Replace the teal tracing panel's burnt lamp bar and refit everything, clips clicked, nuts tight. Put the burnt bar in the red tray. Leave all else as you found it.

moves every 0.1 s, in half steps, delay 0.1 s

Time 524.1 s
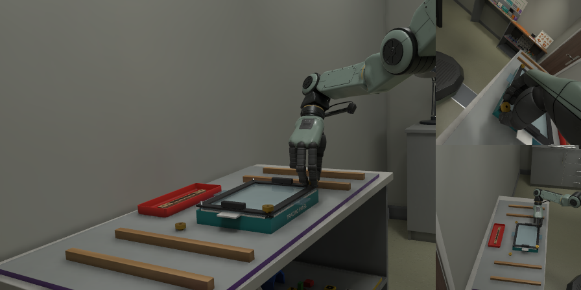C509 R559574566500600500453500412030t520531649i531581650m508581650r487548580e605496518

R502498493
hold
Rt500502500i500499500m500499500
Rt500506500i500495500m500495500
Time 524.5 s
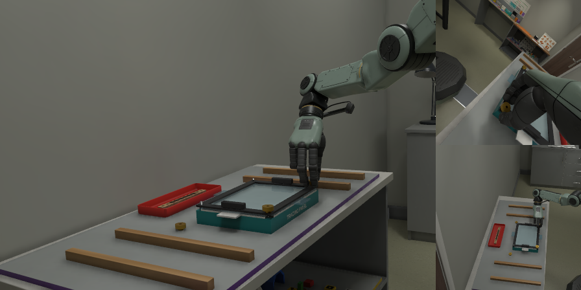C509 R559574566500600500455500411030t520531649i531581650m508581650r487548580e604494519

R501500496500502500500t500506500i500494500m500495500
R502500493500504500500t500506500i500494500m500494500
R502498493500506500500t500502499i500499499m500499499
R502500493502510499500t500507498i500497499m500498499r500500499
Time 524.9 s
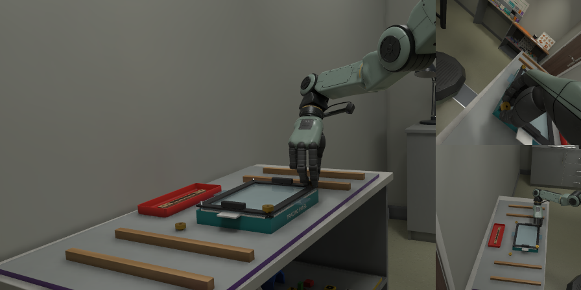C509 R559574566500600499453500412020t519536649i531575650m508575650r487548580e604495519

R500500494502514499500t502514496i499495498m500496498r500500496
R500500494500526500500t502518494i499492497m500493497
R500500494501542502500i499493498r500500496
R500500494501550502500t503518495i499492498r500500497
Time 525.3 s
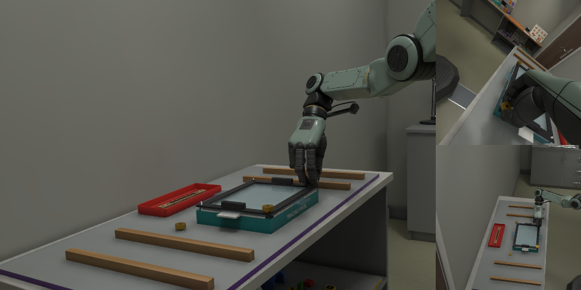C509 R559575566501600500439500421016t519538648i531574649m508573649r487548576e607500516

R500500494500556500500r500500497
R500500492500564500500r500501497
R500500492501572502500r500501497
R500500492501576502500
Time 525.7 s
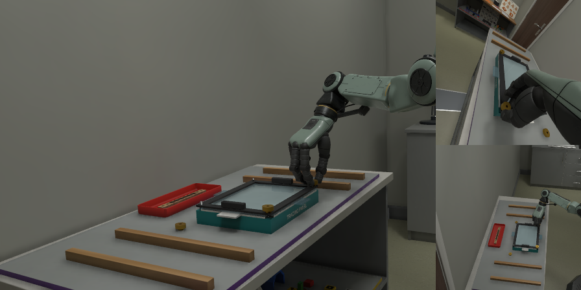C509 R559575566501600500411501455016t518538649i531574650m508573648r487549572e615513505

R498500492500578500500t505518494r500501497
R498500492500580500500
R498500492503578501500
R496500493503572501500m500494498r500502498
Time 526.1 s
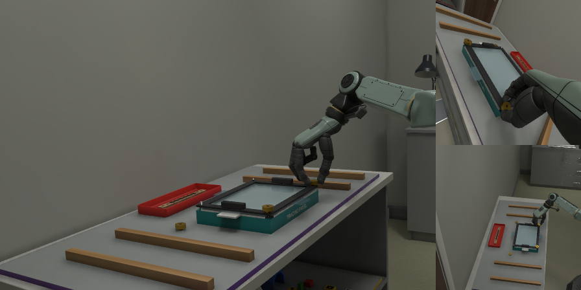C509 R559575566501600499401501513016t518538648i531574650m508574649r486550569e622524488

R496500493501568502500
R496500493500566500500
R494500495502566499500
R494500495502564499500
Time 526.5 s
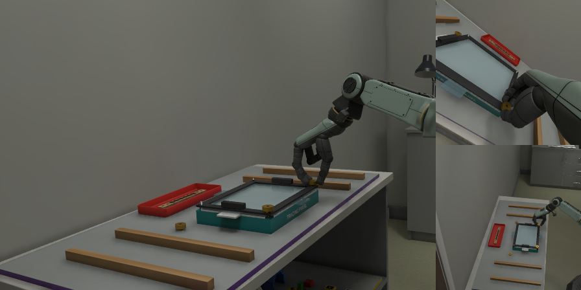C509 R559575566500600499421501561016t518539648i531574650m508574649r486552567e625530475

R496500495502560499500t506518495
R494500495502560499500
R494500495502560499500
R494500495502560499500
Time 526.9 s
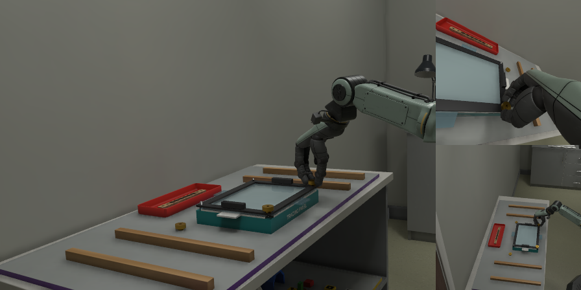C509 R559575566500600500456500590016t519538648i531574650m508574649r486552567e624531469

R494500495500562500500
R495500497500564500500
R495500497499566498500t507517495i498491497m499492497
R493500498499570498500
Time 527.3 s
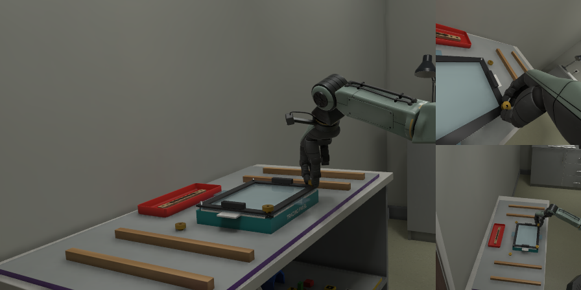C509 R559575565499600500502500600016t518539648i531574650m508575649r486552567e620531469

R496500499501574497500
R497500499499578498500
R499500498499580498500t503515495i498494498m500490496
R499500498499580498500
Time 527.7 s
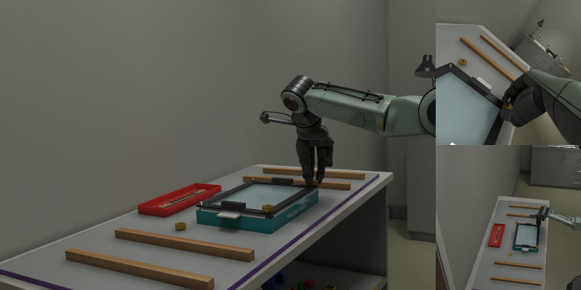C509 R558575566499600500556500583015t521540648i531572649m507576650r486552567e609526475

R499500498499574498500t504513496
R501498497499548498500t505515495
R503498495499518498500i499494498
Rm499489495
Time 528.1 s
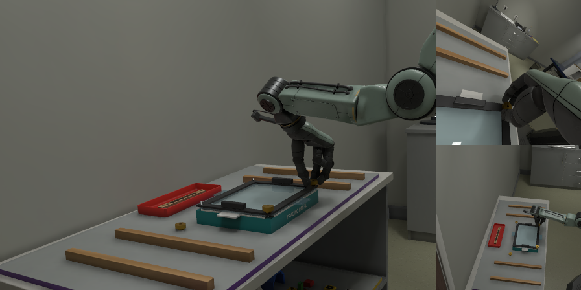C509 R558575566500600500586500551015t519540648i531572649m508576650r486552567e597517485

hold
R501500497500500500500 B500500500
hold
hold
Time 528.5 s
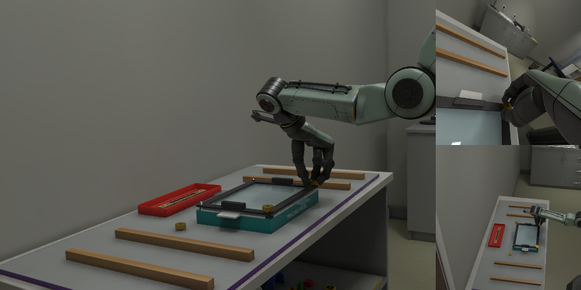C509 R558575566500600500586500551015t519540648i531572649m507575649r486552567e596517485

hold
hold
hold
hold
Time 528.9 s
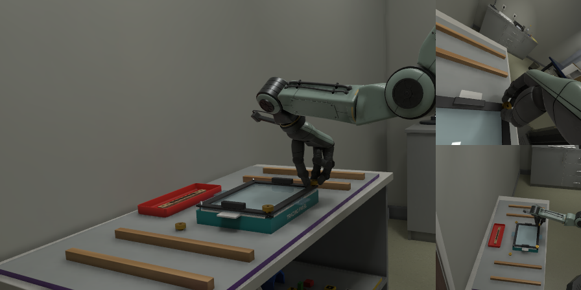C509 R558575566500600500586500551014t520540648i531572649m507575649r486552567e596517485

hold
hold
Rt503508498i499497499m500495498
Rt499500500i500499500m500500501
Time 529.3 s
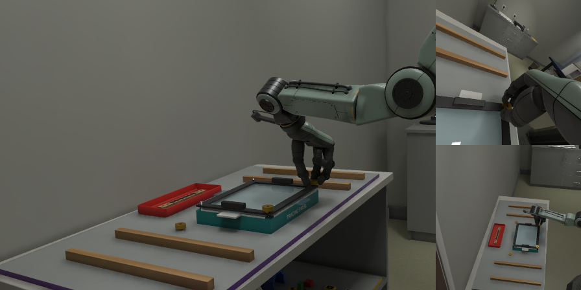C509 R558575566500600500586500551015t520540648i531572649m507575649r486552567e596517485

Rt500499500i500501500m500501500
hold
Rt501500500i500501500m500501500
Rt500499500i500501500m500501500
Rt500495500i500505500m500505500r500500501
Rt500492500i499508500m500507500r500498505
Ri499508500m501505500r500498506
Ri499504500r500499506
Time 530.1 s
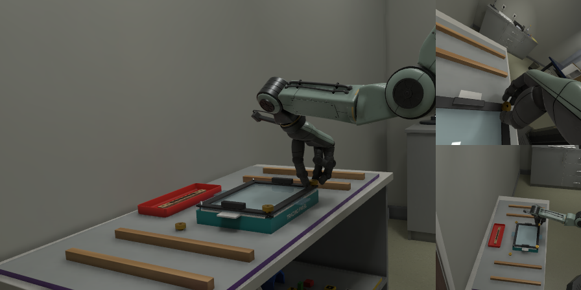C509 R558575566500600500586500551027t519533648i532579649m507581649r487551569e596517485

Rt500499500r500499506
Rr500499506
Rr500498505
hold
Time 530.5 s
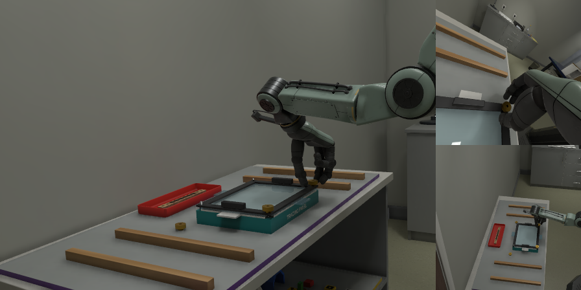C509 R558575566500600500586500551034t519530648i531583649m508583649r487549577e596517485

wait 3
R499502498
hold
hold
R499500498
hold
R499500498500494500500t500501500m500499500
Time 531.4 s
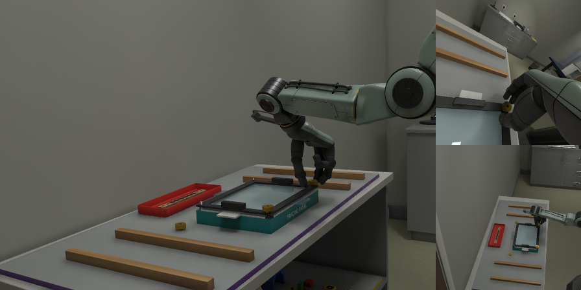C509 R558575566500600500586500551034t519530648i531583649m508583649r487548580e596517485

R501500497500466500500i500501500m500501500
R501500497500438500500t501507499i500498500m500498500r500501499
R503500495500424500500t500501500m500499500r500501500
R503500495501422502500t500503500i500499500m500498500
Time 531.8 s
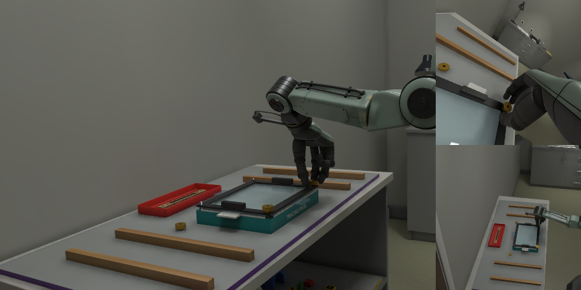C509 R558574566501600500565500576030t520533648i531582649m508582649r487549579e602521481

R501502496501424502500t500509498i500496499m500495499r500500497
R501502497501428502500t500498500i500500501m500500501r500499500
R501502497503452501500i500500501
R501500497503482501500t499493502m500503501r500500502
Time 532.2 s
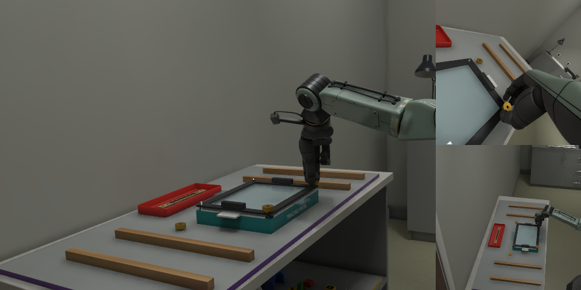C509 R559574566500600499517501599026t520535648i531580650m508579650r487548578e614529472

Rt500497501
hold
hold
hold
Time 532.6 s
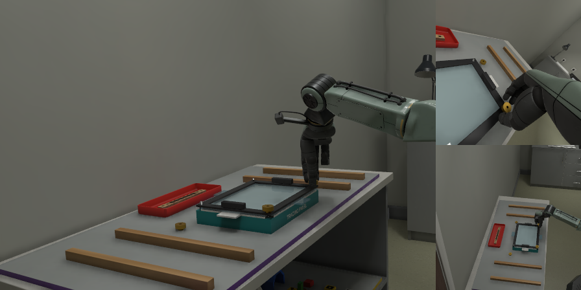C509 R558574566500600500513500599032t519531649i531581650m508582650r487549580e616530470

R501502497500502500500t500504500i500496500m500497500
R499502498500504500500t500506500i500494500m500494500
R499502498500504500500t500506500i500494500
R499502498500506500500t500505500i500495500m500494500
R499502498500510500500t500501499i500498499m500499499
